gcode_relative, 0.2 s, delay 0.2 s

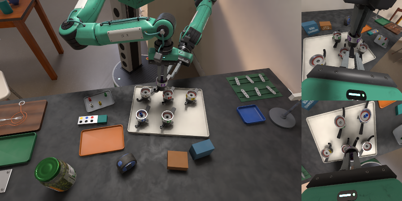R 600 -445 164, 9 -9 -99, -79 -61 -2, 11. L 591 -371 121, 11 -87 -49, -99 -13 0, 17. Camera 902 -853 655, -41 46 -79, 74 67 0

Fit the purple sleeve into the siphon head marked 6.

T1 G91 G1 X-0.2 Y-0.6 Z-2.9 A0.5 B0.3 C0.0 S0.0
T2 G91 G1 X0.0 Y0.0 Z0.0 A0.0 B0.0 C0.0 S0.0
